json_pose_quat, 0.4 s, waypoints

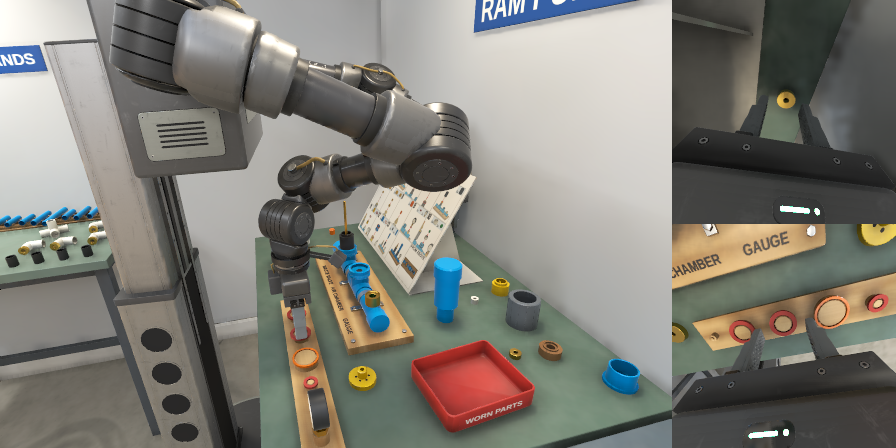R 183 -170 50, 0 1 -100, 10 -100 -1, 58. L 636 231 39, 0 0 -100, 100 10 0, 44. Base. Camera 216 -767 491, 8 92 -38, 99 -11 -6
{"right": {"position": [0.183, -0.170, 0.050], "rotation": [0.003, -0.999, -0.048, 0.001], "gripper": 0.058}, "left": {"position": [0.636, 0.231, 0.039], "rotation": [0.001, -0.672, -0.741, 0.002], "gripper": 0.044}, "base": [0.000, 0.000, 0.000]}

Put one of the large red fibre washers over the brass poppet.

{"right": {"position": [0.184, -0.169, 0.029], "rotation": [-0.001, -0.999, -0.049, 0.002]}, "base": [0.000, 0.000, 0.001]}
